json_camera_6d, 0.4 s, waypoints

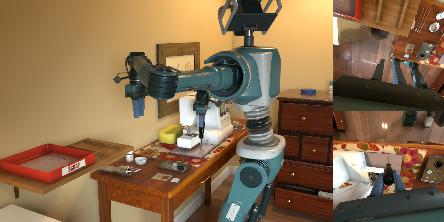R 183 65 1760, 3 88 47, -25 46 -85, 25. L -107 12 1317, 1 98 22, 48 -20 85, 24. Base. Camera 1382, -2 -98 -21
{"right": {"position": [0.183, 0.065, 1.760], "rotation": [0.969, 0.091, -0.230, -0.246, 0.457, -0.855], "gripper": 0.025}, "left": {"position": [-0.107, 0.012, 1.317], "rotation": [-0.877, -0.094, 0.472, 0.481, -0.197, 0.854], "gripper": 0.024}, "base": [0.000, 0.000, 0.000]}

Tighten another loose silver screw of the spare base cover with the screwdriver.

{"right": {"position": [0.183, 0.067, 1.761], "rotation": [0.408, 0.408, -0.817, -0.912, 0.212, -0.350], "gripper": 0.000}, "left": {"position": [-0.107, 0.012, 1.318], "rotation": [-0.877, -0.094, 0.472, 0.481, -0.196, 0.855], "gripper": 0.025}, "base": [0.000, 0.000, 0.000]}
